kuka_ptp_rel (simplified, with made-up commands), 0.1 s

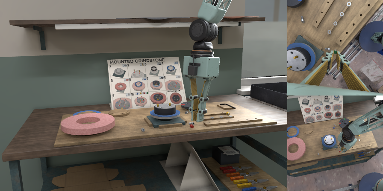R joints -41 28 126 9 24 94, 466 410 63, -2 7 -100, -88 -48 -1, 12. Torso joints 25. Base. Camera -508 852 381, 95 -21 -21, -23 -97 -3

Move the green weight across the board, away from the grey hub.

PTP_REL {A1 0.03, A2 0.52, A3 0.39, A4 -0.47, A5 -0.95, A6 2.71}
GRIP(0.0)
